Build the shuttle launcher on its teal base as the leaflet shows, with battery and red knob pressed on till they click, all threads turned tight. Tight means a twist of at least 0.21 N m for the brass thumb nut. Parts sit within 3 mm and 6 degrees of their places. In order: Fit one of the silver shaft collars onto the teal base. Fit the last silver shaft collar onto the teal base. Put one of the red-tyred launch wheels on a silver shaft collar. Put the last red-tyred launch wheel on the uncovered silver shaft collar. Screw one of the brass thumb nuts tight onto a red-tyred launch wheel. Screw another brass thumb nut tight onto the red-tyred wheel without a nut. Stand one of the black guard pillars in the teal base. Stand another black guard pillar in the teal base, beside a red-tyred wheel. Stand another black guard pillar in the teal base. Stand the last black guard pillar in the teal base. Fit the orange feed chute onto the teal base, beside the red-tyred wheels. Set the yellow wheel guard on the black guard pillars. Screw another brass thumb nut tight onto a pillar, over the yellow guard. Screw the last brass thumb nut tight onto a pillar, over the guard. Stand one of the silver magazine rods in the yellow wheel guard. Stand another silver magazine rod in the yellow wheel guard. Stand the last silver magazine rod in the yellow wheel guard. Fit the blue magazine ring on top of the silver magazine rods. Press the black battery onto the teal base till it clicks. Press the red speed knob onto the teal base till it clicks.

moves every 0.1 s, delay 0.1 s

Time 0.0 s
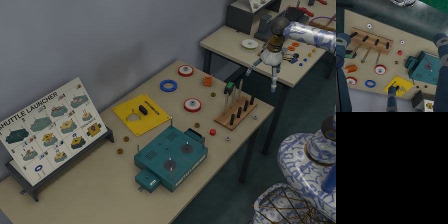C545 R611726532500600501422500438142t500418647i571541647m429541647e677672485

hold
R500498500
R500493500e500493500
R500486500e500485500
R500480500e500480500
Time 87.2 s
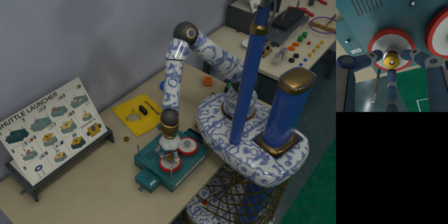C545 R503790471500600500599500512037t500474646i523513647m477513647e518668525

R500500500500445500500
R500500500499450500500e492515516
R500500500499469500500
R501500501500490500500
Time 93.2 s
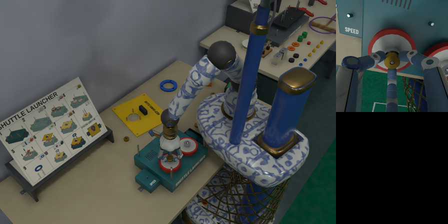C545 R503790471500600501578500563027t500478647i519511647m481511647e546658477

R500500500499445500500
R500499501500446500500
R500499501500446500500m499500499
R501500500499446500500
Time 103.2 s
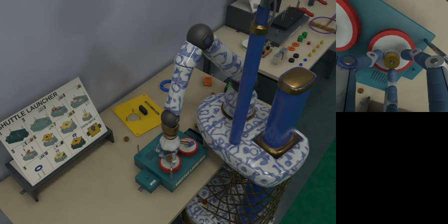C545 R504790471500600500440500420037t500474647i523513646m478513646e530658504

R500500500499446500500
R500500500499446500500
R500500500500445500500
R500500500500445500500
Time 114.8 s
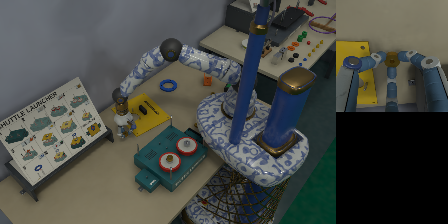C545 R447807525499600500401499486022t500481647i518510646m484509647e506688530

R500450500i488493494m513492493
R500456500t500510495
R500464500
R500471500
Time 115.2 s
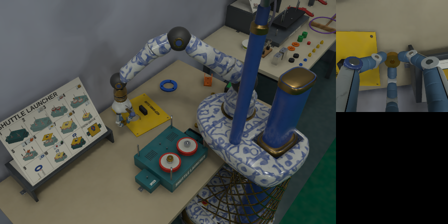C545 R447785525499600500401499486022t500481647i517510646m484509647e514675531

R500480500
R500488500
R499494500
hold
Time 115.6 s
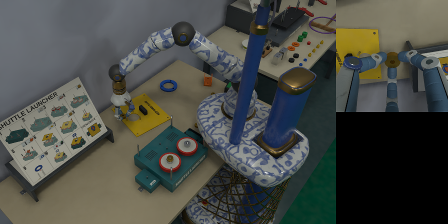C545 R447776525499600500401499486022t500481646i517510646m484509647e517671530

hold
B499500500
B493500500
B481500500
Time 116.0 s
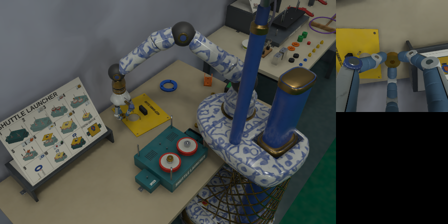C545 R447776524500600500401500486022t500481646i517510646m484509647e517671530

B468501500
B457501500
R501499499 B449501500
B443501500
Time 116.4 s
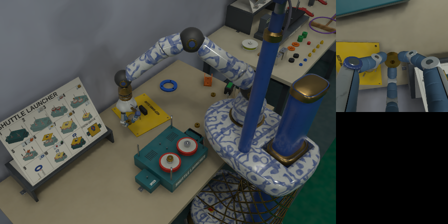C545 R457776512500600500401500486022t500481646i517510646m484509647e525671520

B441502500
Rm512491493 B440502500
B445501500
B451501500
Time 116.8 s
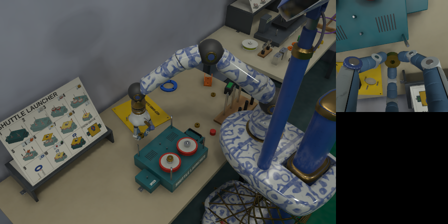C545 R473776491500600500401500486022t500481646i517510646m484509647e540671499

B460501500
B472501500
B485500500
hold
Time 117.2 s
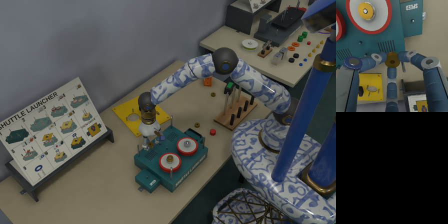C545 R482775478500600501401500486022t500481646i517510646m484509647e552671484

hold
hold
hold
hold
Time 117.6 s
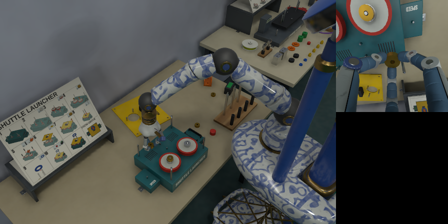C545 R482775478500600500401500486022t500481646i517510646m484509647e552671484

R500500501500499500500
R503499501500494500500
R507499502500487500500
R512499504500477500500
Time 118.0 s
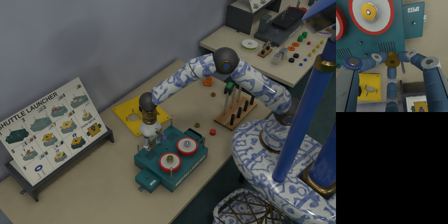C545 R483775479500600500402500479022t500481646i517510646m484509647e552670485

R516500506500469500500
R519500508500464500500
R520499508500461500500
R520499507500460499500
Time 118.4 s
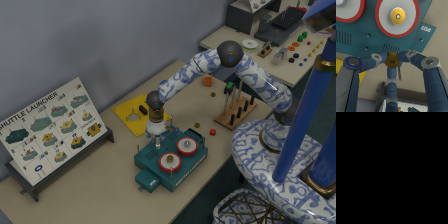C545 R490776482499600501424500435022t500481646i517510646m484509647e556667490

R520499507500459499500
R520500508500460500500
R520500508500460500500
R520499508500459499500
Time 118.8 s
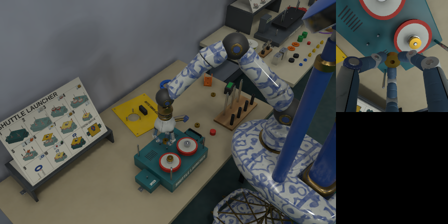C545 R499776485499600501476501403022t500481646i517510646m484509647e562663497

R520499508500459499500
R520499508500460500500
R520500508500460500500
R520500507500461499500
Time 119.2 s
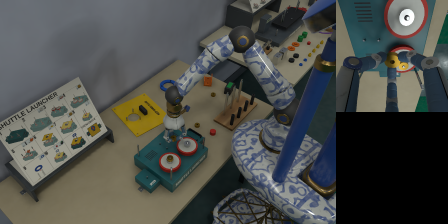C545 R509775489499600501545501411022t500481646i517510646m484509647e570660505

R520500508500460499500
R520500508500459499500
R519502507500460500500
R517506506500462500500
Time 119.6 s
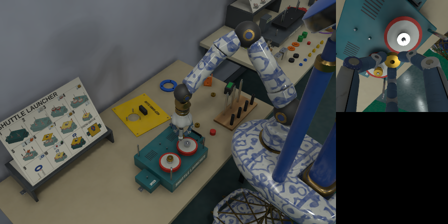C545 R517776492499600501585501448022t500481646i517510646m484509647e575659510

R514509505500464499500
R510511504500470499500
R508512503500476500500
R505511502500486500500
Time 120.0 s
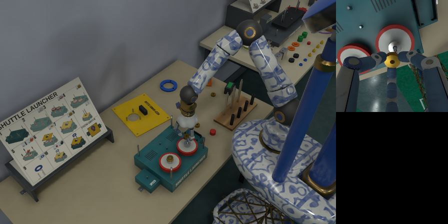C545 R523780494500600501600501496022t500481646i517510646m484509647e577661517

R503510501500493500500
R501506500
hold
R500499500500500500500
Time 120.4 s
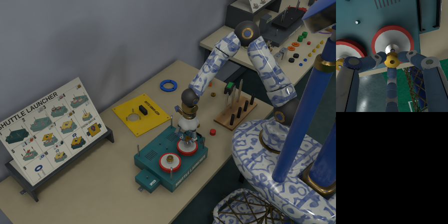C545 R524784494499600501600500506022t500481646i517510646m484509647e576664519

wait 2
R500500500
R500502501
R500504502500500501500
R500505501
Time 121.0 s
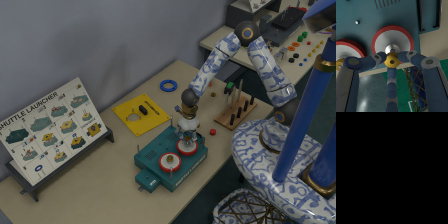C545 R524784494499600501600500507022t500481646i517510646m484509647e576664519

R500505501i489492494m512492494
R500505500
R500505500
R501505500
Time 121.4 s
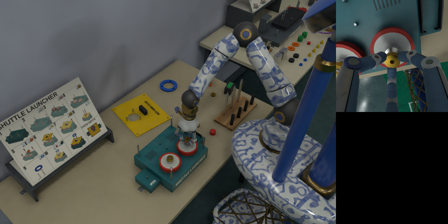C545 R524787495499600501600501507022t500481646i517510646m484509647e575665519

R501505500
R500505500
R500504500
R500502500
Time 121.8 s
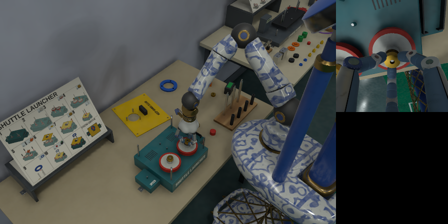C545 R524789495499600501600501507022t500481646i517510646m484509647e573667519

R500500500
hold
R500500500
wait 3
R500500500499510500500
R500500500499522500500
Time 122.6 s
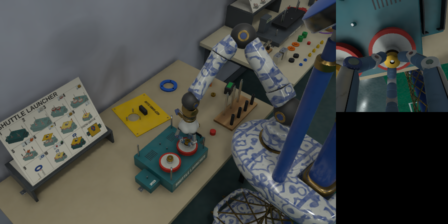C545 R524789495499600501600501504022t500481646i517509646m484509647e574667519

R500500501500536500500t500508497i491495496m509493496
R500500501500549500500t500507497i492496496m508494496
R500500501500554499500t500508497i491496496m509493496
R500501500499555499500t500509496i490495495m510492494
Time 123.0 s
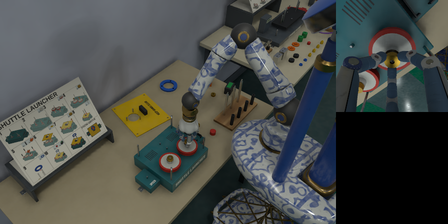C545 R524789495499600500584501445022t500481646i518510646m484509647e573664515

R500501500500555500500t500510496m511492494
R501500501500556499500
R501500500500555499500t500509496
R501501500500554499500
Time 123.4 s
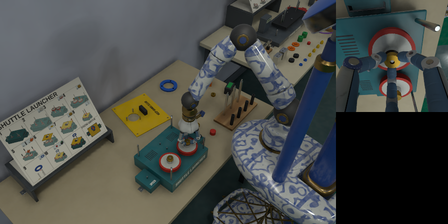C545 R524789495499600500513500401022t500481646i517510646m484509647e570660507

R501501500500555500500
R500501500501556499500
R500500500501555499500
R500500500500555500500
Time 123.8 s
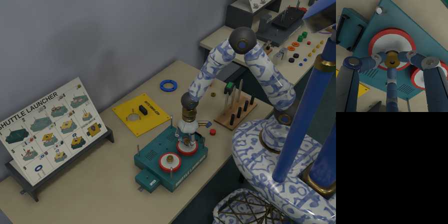C545 R524789495500600501434500425022t500481646i517510646m484509647e568658498

R501501500500555500500
R500501500500555500500
R500500499500555500500
R500500500500555499500
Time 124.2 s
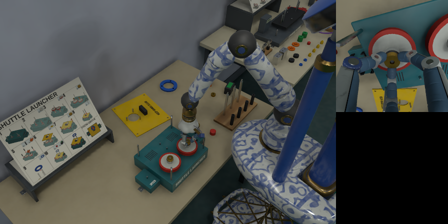C545 R524789495500600500400500500022t500481646i517510646m484509647e566657491

R500501500500555499500
R500501499501555500500
R500500500501555500500
R500501500500555500500
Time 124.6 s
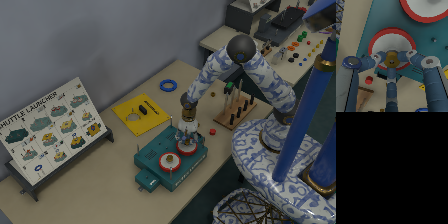C545 R524789495501600500443500582022t500481646i517510646m484509647e564657481

R499501500500555500500
R499500500501555500500
R499501500501554500500
R500501500500556500500
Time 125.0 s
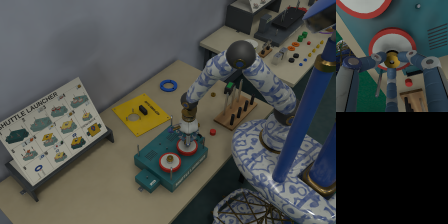C545 R524789495500600500514500599022t500481646i517510645m484509647e563658476

R500500500500556500500
R499501501501555500500
R499501501501555499500
R500500501501555500500
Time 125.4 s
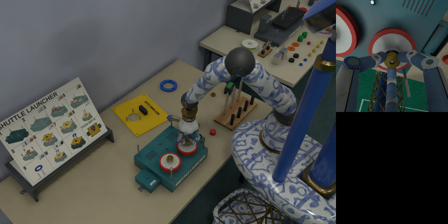C545 R524789495500600499585500553022t500481646i517510645m484509647e561660468

R500501501501554500500
R500501501500555500500
R500500501500555500500
R500501501501551499500
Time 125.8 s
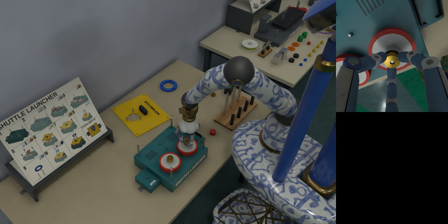C545 R524789495499600499592501461022t500481646i517510645m484509647e559663458

R500501501501531499500i492494496
R500500501500510500500
hold
hold
